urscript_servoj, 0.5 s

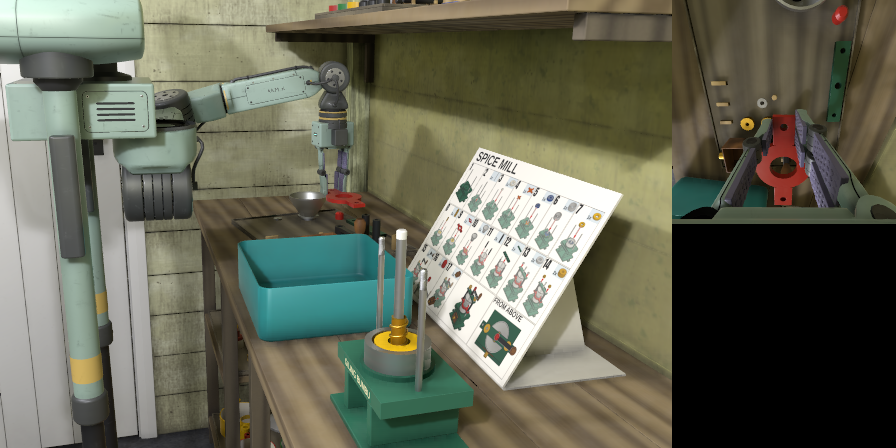R joints -88 102 77 95 -103 -101 72, 624 329 134, 1 1 -100, 99 15 1, 27. Torso joints 597. Base. Camera 194 -1147 448, 28 93 -25, 96 -28 1
servoj([-1.5403, 1.7827, 1.3418, 1.6563, -1.7918, -1.7714, 1.2598])
rq_move(197)
set_torso([0.597])
set_base([0.000, 0.000, 0.0000])

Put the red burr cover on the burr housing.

servoj([-1.5554, 1.8223, 1.2518, 1.9882, -1.9339, -1.7498, 0.9429])
rq_move(220)
set_base([0.000, 0.000, -0.0001])
